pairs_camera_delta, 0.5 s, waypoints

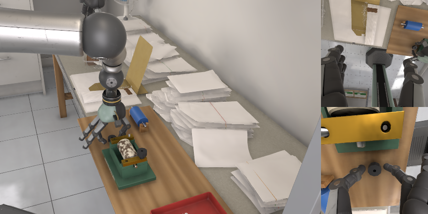R -167 107 1119, -7 85 52, -91 17 -39, 39, tips 0 -29 145, 23 98 133, 0 28 147, -23 100 132. L -243 -291 1206, -7 85 53, 48 49 -73, 126, tips 0 76 145, 23 -74 147, 0 -74 147, -23 -74 147. Base. Camera 726, 6 -85 -53

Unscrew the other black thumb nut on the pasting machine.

R: position x=+9 y=-72 z=-51 rotation rx=-0.6 ry=+9.9 rz=+5.8 grip=+1 thumb thumb_x=+0 thumb_y=+0 thumb_z=+1 index index_x=+0 index_y=+4 index_z=-3 middle middle_x=+0 middle_y=+0 middle_z=+0 ring ring_x=+0 ring_y=+3 ring_z=-3 | L: position x=+0 y=+0 z=+0 | base forward=+0 left=+0 turn_left=+0.0
